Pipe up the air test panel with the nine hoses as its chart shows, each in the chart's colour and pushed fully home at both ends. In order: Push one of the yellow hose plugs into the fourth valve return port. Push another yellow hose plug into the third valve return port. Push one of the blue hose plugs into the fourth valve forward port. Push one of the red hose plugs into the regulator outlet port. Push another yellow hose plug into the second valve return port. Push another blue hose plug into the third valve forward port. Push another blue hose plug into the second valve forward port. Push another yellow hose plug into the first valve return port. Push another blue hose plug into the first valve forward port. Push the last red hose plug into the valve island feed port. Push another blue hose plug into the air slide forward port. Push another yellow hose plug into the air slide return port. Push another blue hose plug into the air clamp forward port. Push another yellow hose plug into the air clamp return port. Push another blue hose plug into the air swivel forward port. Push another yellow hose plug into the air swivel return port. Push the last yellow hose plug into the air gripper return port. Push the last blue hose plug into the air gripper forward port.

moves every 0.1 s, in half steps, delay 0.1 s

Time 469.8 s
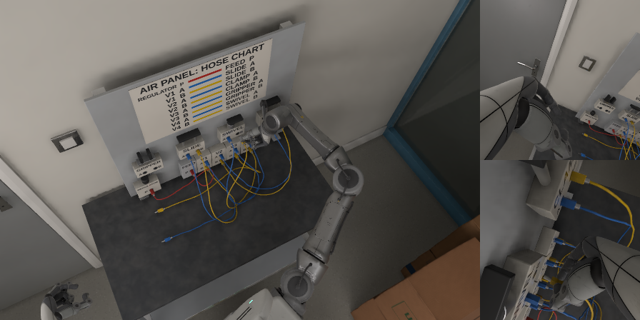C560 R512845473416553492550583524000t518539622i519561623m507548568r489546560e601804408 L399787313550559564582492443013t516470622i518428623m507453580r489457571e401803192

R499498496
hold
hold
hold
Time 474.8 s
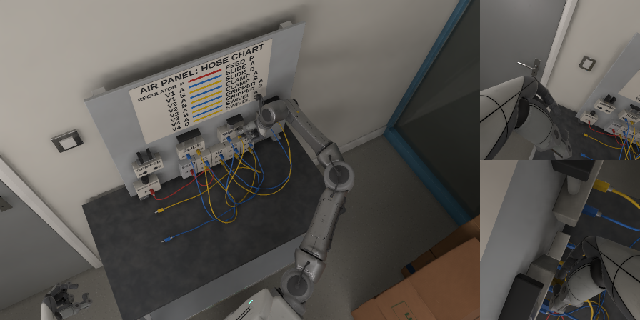C560 R508845480416553490549583527005t517536623i519567624m507548568r489546560e594805412 L399787313550559564582492443013t516470622i518428623m507453580r489457571e401803192

Rt500497500m499500507r500498507
Rm499500506r500499505
hold
Rr500500502
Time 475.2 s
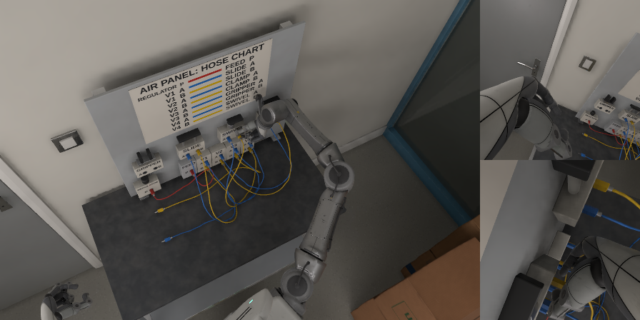C560 R508845480416553490549583527013t516530622i518572624m507547578r489543569e594805412 L399787313550559564582492443013t516470622i518428623m507453580r489457571e401803192

hold
R503496498
R508494497
R514490492
R520486487m500501501
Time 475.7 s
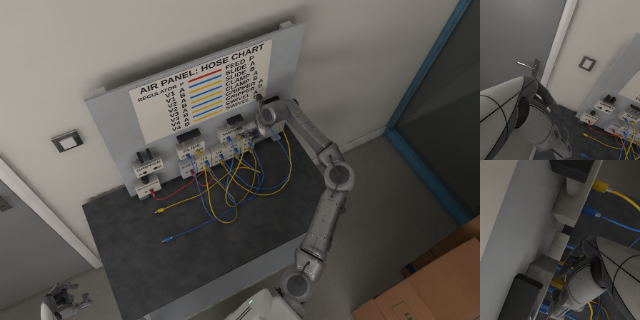C560 R509845480416553490549583527013t516530622i518572624m506546579r489543571e595805411 L399787313550559564582492443013t516470622i518428623m507453580r489457571e401803192

R519478472502500496500
R515472455502500493500
R499468437505500491500
R482468423507500487500
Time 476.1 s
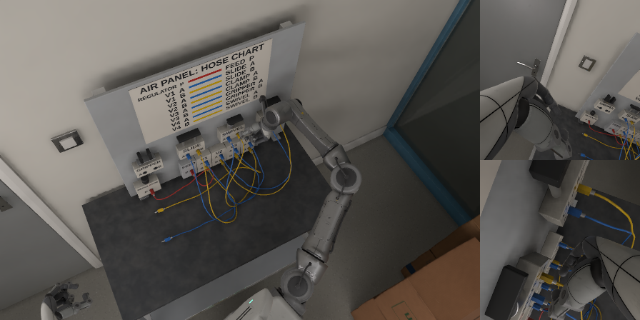C560 R513841475417555491551581528014t516530622i518572624m507547580r489543571e600804408 L399787313550559564582492443013t516470622i518428623m507453580r489457571e401803192

R458474416509502483500
R441480417508502481500
R428488419508502478500e449466513
R419494424508502478500e431462516
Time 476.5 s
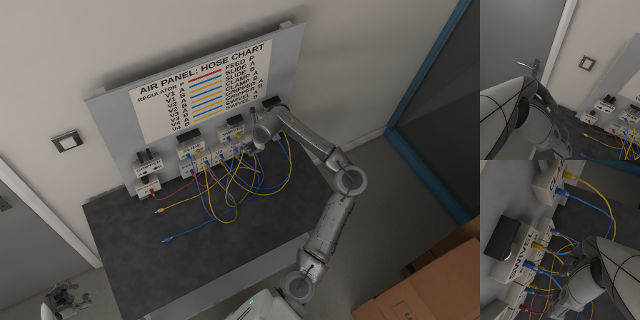C560 R505836458424565496560573532014t516530622i518572624m507547580r489543571e600799406 L399787313550559564582492443013t516470622i518428623m507453580r489457571e401803193

R415500429509502480500e418464519
R414506433509502480500e408468520
R412510437508502481500e397468515
R411514440508502481500e388470510
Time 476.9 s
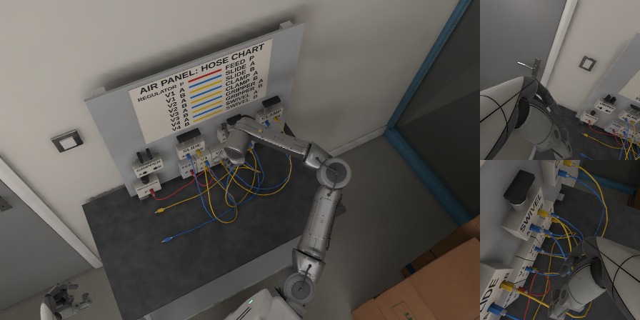C560 R487837443435576503572560536014t516530622i518572624m507547580r489543571e583791410 L399787313550559564582492443013t516470622i518428623m507453580r489457571e401802192

R411518443511502481500e381474505
R409524447511500481500e375478500
R410530451509502483500
R413538455509502483500
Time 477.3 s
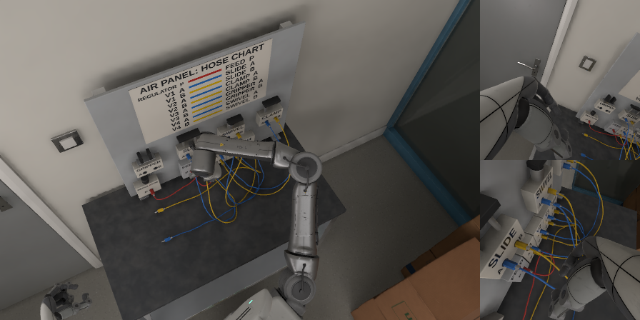C560 R468842431447584509580546539014t516530622i518572624m507547580r489543571e558785411 L399787313550559564582492443013t516470622i518428623m507453580r489457571e401803193

R415544458511502481500
R416550462511502481500
R420556467509502483500
R425564470509502483500
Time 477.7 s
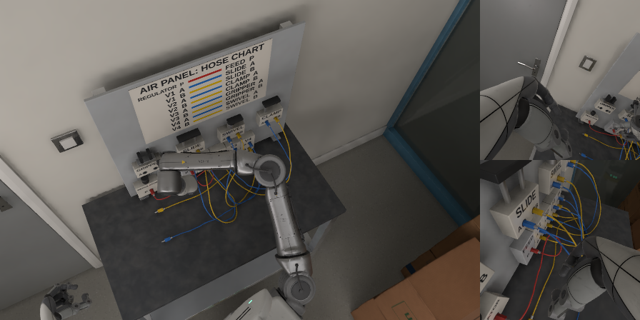C560 R449852422460590517586531540014t516530622i518572624m507547580r489543571e529786407 L399787313550559564582492443013t516470622i518428623m507453580r489457571e401803192

R430572476511502481500
R435578483512502483500
R442584488510502484500
R448586493509502485500
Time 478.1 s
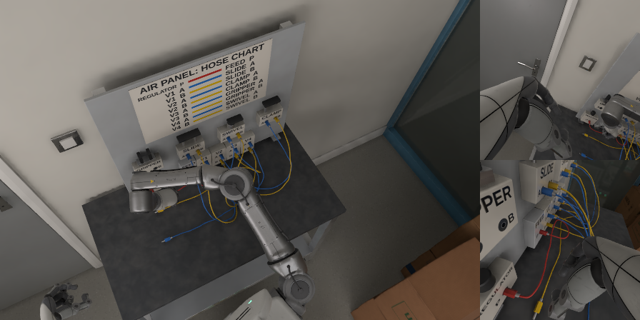C560 R433868417475594524591514540014t516530622i518572624m507547580r489543571e504796399 L399787313550559564582492443013t516470622i518428623m507453580r489457571e401803192

R460582498508502488500
R470572501507500492500
R481554502505500496500
R490536503
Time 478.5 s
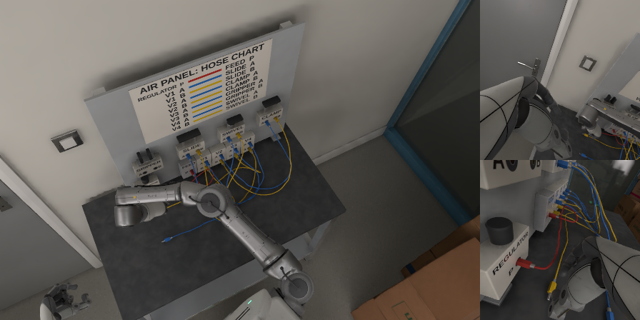C560 R423885417485594529592503539014t516530622i518572624m507547580r489543571e487811391 L399787313550559564582492443013t516470622i518428623m507453580r489457571e401803193

R498516504
hold
hold
hold
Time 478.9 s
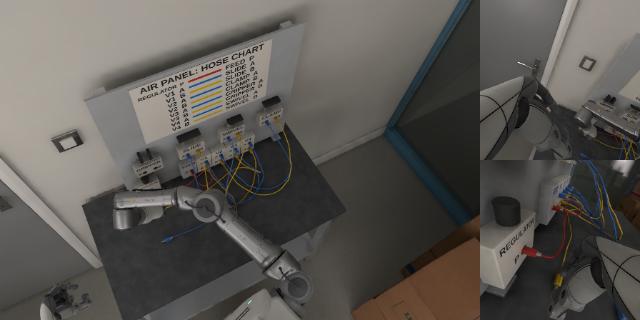C560 R421890417486594530592502539014t516530622i518572624m507547580r489543571e485815390 L399787313550559564582492443013t516470622i518428623m507453580r489457571e401803192

hold
R503500500
hold
R504500502
hold
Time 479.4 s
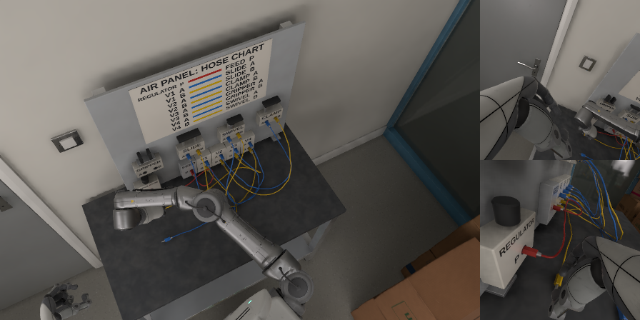C560 R421891417485594530592502539014t516530622i518572624m507547580r489543571e485815390 L399787313550559564582492443013t516470622i518428623m507453580r489457571e401803192

hold
hold
R502504503
R501510507
R499520511
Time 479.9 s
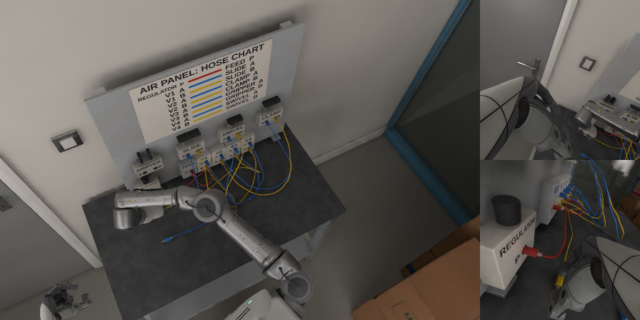C560 R421892418485594530592502539014t516530622i518572624m507547580r489543571e485816390 L399787313550559564582492443013t516470622i518428623m507453580r489457571e401803192

R496524514
R496524511
R499520508500498500500
R499514506
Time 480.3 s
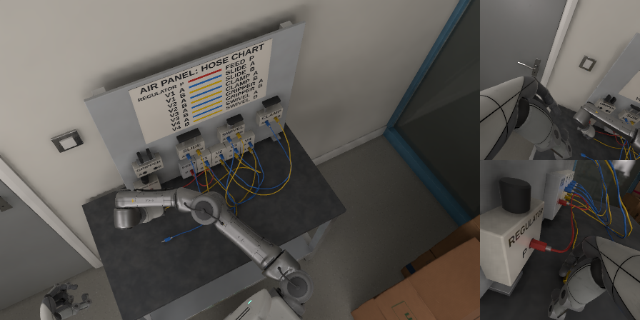C560 R420897421486594530592502539014t516530622i518572624m507547580r489543571e483820390 L399787313550559564582492443013t516470622i518428623m507453580r489457571e401803192

R501508502
R503504495
R508504488i500499500
R512502480
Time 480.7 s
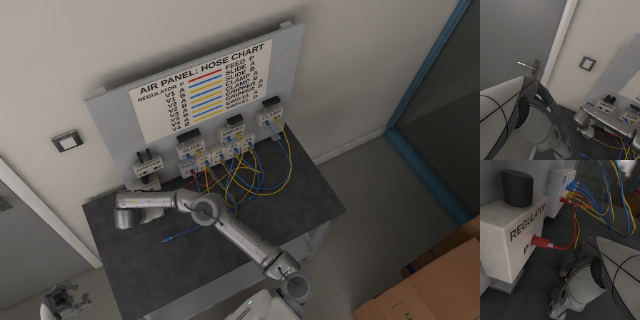C560 R420898421485594530592502539013t516530622i518571623m507547580r489543571e483822389 L399787313550559564582492443013t516470622i518428623m507453580r489457571e401802192

R514502473
R516502469
R516502469i499501501e500490497
R516502472
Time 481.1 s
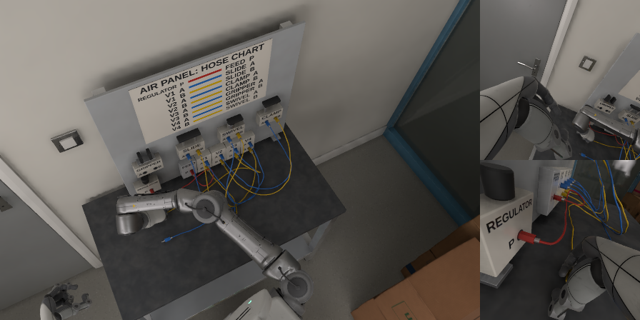C560 R423898415485594530592502540012t516531622i518570623m507547580r489543571e484819391 L399787313550559564582492443013t516470622i518428623m507453580r489457571e401803192

R516502472
R514502476
R511502481i499502501
hold
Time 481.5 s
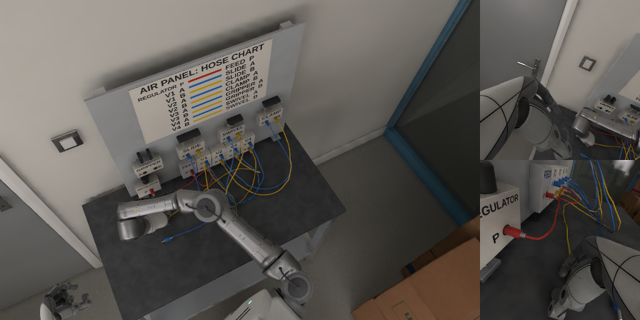C560 R425898410485594530592502540012t516531622i518570623m507547580r489543571e485816391 L399787313550559564582492443013t516470622i518428623m507453580r489457571e401803193

R505502496i499502502
Ri499502502
hold
Ri499503502
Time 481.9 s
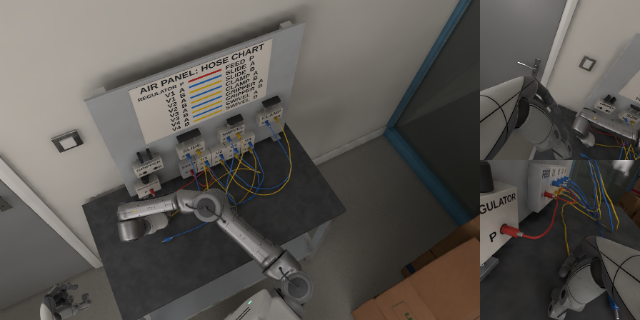C560 R425898409485594530592502540012t516530622i518570623m507547580r489543571e485816391 L399787313550559564582492443013t516470622i518428623m507453580r489457571e401803193

hold
R503498498
R503492498
R505480496i499503501
R508464494500498500500
